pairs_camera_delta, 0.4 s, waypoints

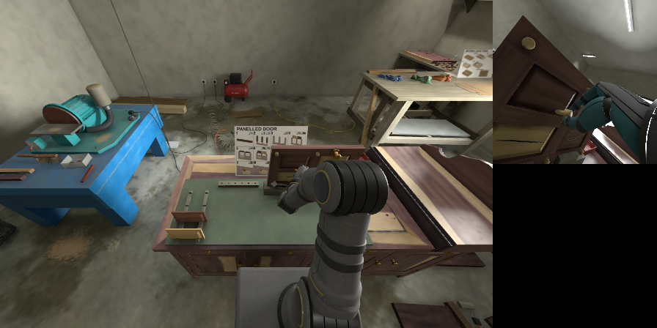R 233 34 755, 23 0 97, 53 -84 -13, 4, tips 13 27 104, 14 49 106, 5 38 53. Base. Head 0 45. Camera 806, 0 -71 -71

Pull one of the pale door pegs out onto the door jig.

position x=-122 y=+4 z=+9 rotation rx=-8.0 ry=-0.1 rz=-17.0 grip=-4 thumb thumb_x=+1 thumb_y=+8 thumb_z=-2 index index_x=+2 index_y=-8 index_z=-2 middle middle_x=+0 middle_y=+0 middle_z=+1 | base forward=+0 left=+0 turn_left=+0.0
